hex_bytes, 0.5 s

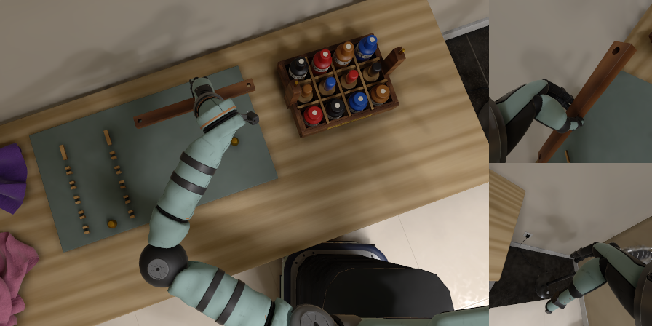R 762 925 93, 0 100 0, 31 0 95, 81, tips 13 -10 103, 18 89 104, 3 90 105. L -95 998 265, -19 98 -5, 32 1 -95, 22, tips 13 -22 104, 18 -55 105, 3 -56 105. Base. Camera 1978, 0 99 12, 100 0 0

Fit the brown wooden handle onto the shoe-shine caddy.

7FB803803800800800000800800800800800800800800800D2187A52E7F17D37FFE96800800800800800800800800800800800800
